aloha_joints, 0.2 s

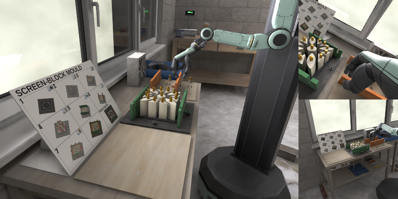R joints 58 -9 106 13 -63 -3, 366 -326 142, 13 14 -98, 59 -80 -3, 21, tips 19 36 149, 31 76 150, 9 76 150, -14 48 79. Torso joints 817. Base. Camera 1216 416 466, -59 -71 -40, -77 63 2
[1.015, -0.154, 1.847, 0.222, -1.092, -0.058, 0.18, 0.019, 0.036, 0.149, 0.031, 0.076, 0.150, 0.009, 0.076, 0.150, -0.014, 0.048, 0.079, 0.817, 0.000, 0.000, 0.000]

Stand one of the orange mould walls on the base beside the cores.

[1.179, -0.104, 1.792, 0.309, -1.132, -0.239, 0.19, 0.020, 0.035, 0.149, 0.031, 0.076, 0.150, 0.009, 0.077, 0.150, -0.014, 0.048, 0.079, 0.817, 0.000, 0.000, 0.000]
